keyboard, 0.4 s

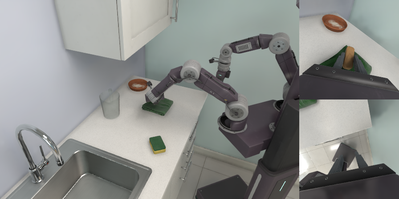R 434 760 1192, 0 100 0, 47 0 88, 44. L 42 845 1217, 7 62 78, 99 -16 4, 34. Camera 896, 0 58 82, 100 0 0

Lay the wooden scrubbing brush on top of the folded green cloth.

L> r1 s2 z28
